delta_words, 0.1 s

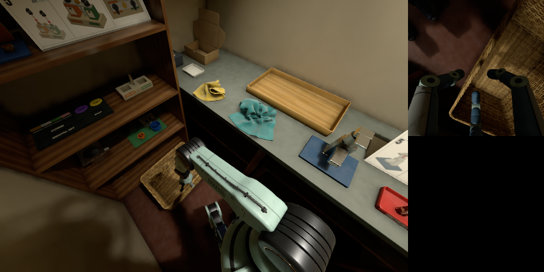R -119 1064 285, 6 100 -6, -73 9 68, 49, tips 0 -33 147, 28 16 147, -28 16 147. Base. Head -18 56. Camera 1393, 0 83 56, 100 0 0

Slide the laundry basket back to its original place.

R down 12 away 1 open 1t500500500i500500500m500500500 B500500500
